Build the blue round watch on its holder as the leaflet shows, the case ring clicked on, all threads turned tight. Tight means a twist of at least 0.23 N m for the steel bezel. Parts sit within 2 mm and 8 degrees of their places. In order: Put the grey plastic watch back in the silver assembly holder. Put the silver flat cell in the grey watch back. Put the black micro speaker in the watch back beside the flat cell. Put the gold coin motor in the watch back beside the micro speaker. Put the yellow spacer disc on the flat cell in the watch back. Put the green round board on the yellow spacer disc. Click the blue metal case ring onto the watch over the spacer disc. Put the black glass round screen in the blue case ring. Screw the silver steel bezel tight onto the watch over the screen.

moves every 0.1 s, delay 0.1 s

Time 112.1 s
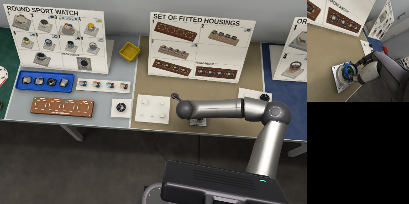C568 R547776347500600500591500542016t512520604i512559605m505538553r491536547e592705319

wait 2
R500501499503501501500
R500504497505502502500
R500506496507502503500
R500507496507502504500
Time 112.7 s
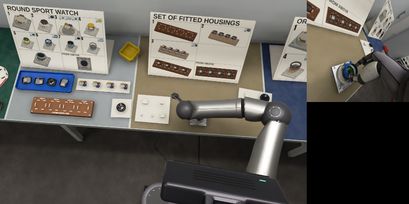C568 R547776347499600503591500541016t512520604i512559605m505538553r491536547e593705319

R500506497506501503500
R500505498
R500504498
R500504499
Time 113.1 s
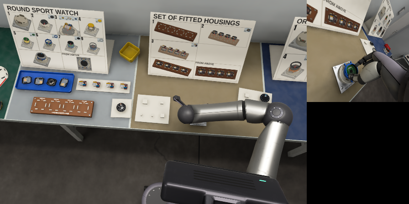C568 R547778347496600509592501540016t512520604i512559605m505538553r491536547e594706319

hold
hold
hold
R499503499
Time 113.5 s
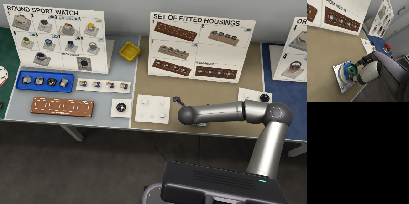C568 R547779347496599509592500540016t512520604i512559605m505538553r491536547e594706319

R499505499
R499507499
R499509500
R499511500
R499512500
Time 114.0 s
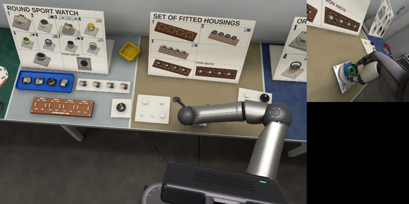C568 R547779347496599510592500539016t512520604i512559605m505538553r491536547e593706319

hold
hold
R499508500
R499505500
R499502500
